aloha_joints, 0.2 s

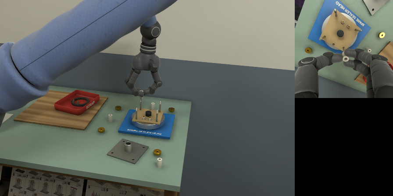R joints 8 125 -21 113 -63 31 12, 482 -695 114, 0 9 -100, -16 98 9, 1, tips 0 -14 158, 15 10 160, -15 10 160. Torso joints 494. Base. Camera -599 -509 620, 89 -17 -43, -17 -98 4
[0.133, 2.174, -0.374, 1.979, -1.093, 0.546, 0.215, 0.00, 0.000, -0.014, 0.158, 0.015, 0.010, 0.160, -0.015, 0.010, 0.160, 0.494, 0.000, 0.000, 0.000]

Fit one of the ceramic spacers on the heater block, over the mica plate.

[0.125, 2.163, -0.377, 1.980, -1.088, 0.535, 0.217, 0.00, 0.000, -0.010, 0.157, 0.015, 0.007, 0.159, -0.015, 0.007, 0.159, 0.494, 0.000, 0.000, 0.000]
